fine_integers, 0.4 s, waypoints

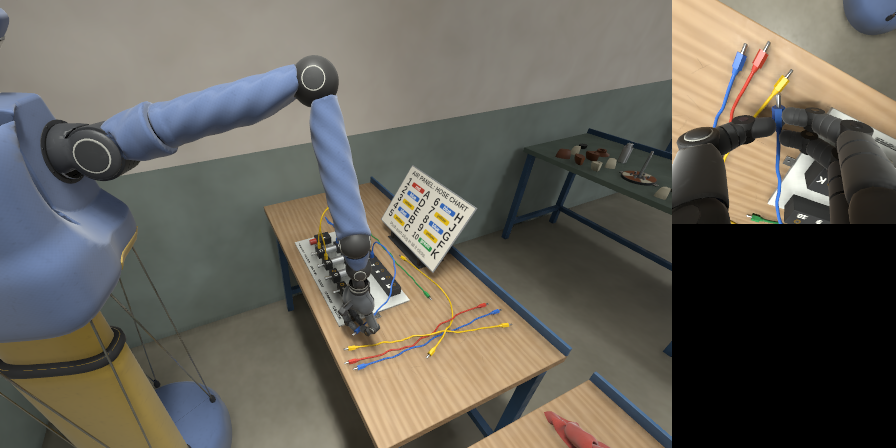R -74 -887 922, -1 -1 -100, 76 65 -1, 4, tips 0 -21 160, 15 7 161, -15 5 161. Base. Camera -796 -772 1847, 82 -6 -57, -8 -100 -2
-7390,-88688,92179,-13092,-28522,210,443,0,-2110,15970,1517,678,16137,-1517,489,16096,0,0,0

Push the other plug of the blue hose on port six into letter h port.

-3183,-79485,92339,-13484,-28255,72,0,0,-1110,15370,1517,-222,15637,-1517,-211,15596,-6,-7,-3
